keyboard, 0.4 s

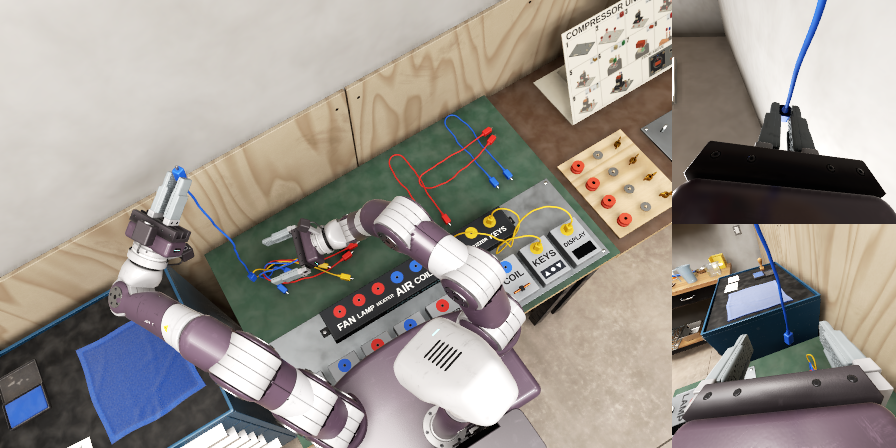R -309 1323 476, -93 28 -24, -25 -1 97, 94. L -373 855 458, 45 -43 78, -87 1 50, 15. Base. Camera 1554, -11 91 39, 99 12 0

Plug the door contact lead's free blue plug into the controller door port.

R> r2 s1 L> w1 x14
